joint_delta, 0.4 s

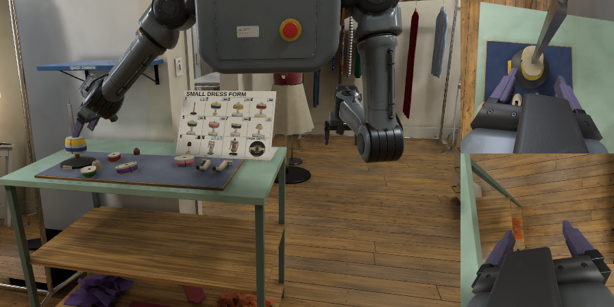R joints -17 6 -10 121 14 -74 -2, 429 -220 923, 50 0 -87, 0 -100 0, 94. L joints -3 43 29 75 -29 -64 84, 400 783 958, 18 58 -80, 97 -22 6, 73. Torso joints 537. Base. Camera -1028 -98 1327, 94 19 -30, 19 -98 -4

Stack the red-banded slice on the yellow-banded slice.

R500501500501501499500500 L412502533556392668401497 B500500500
